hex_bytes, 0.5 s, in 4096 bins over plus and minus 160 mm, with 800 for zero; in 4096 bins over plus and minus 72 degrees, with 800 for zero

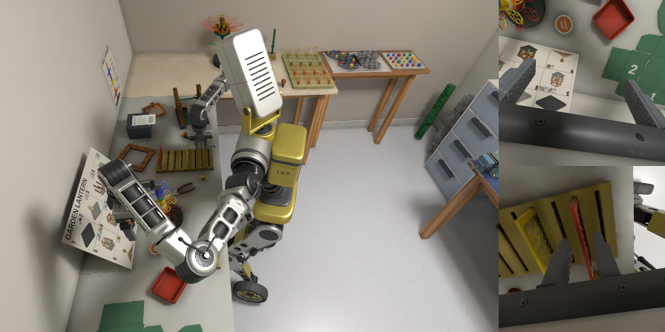R -175 1040 1007, 0 100 0, 99 0 12, 28. L -294 786 459, 0 100 0, 13 0 -99, 110. Base. Camera 1925, 4 76 65, 100 -5 0

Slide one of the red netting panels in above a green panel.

7FF7FF864800800800BE6800800800800800800000800800800
